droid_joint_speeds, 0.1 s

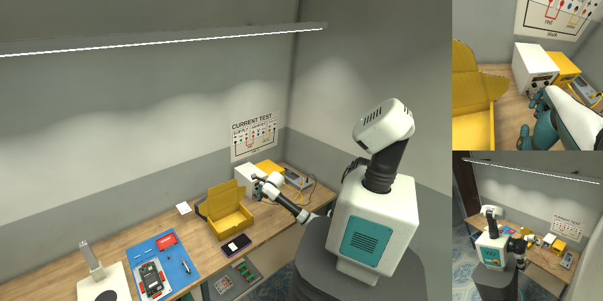R joints 7 0 109 -21 -86 66, 465 -288 129, 25 22 -94, 44 -89 -9, 20, tips 16 22 107, 17 71 108, 6 43 74, -10 40 66, -21 39 60. Torso joints 426. Base. Camera 57 614 999, 49 -72 -50, -84 -54 -4

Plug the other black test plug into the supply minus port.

[-0.07, -0.08, 0.19, 0.08, 0.09, -0.77, 0.79, 0.000, 0.000, 0.000, 0.000, 0.000, 0.000, 0.000, 0.000, 0.000, 0.000, 0.000, 0.000, 0.000, 0.000, 0.000, 0.000, 0.000, 0.000, 0.00]
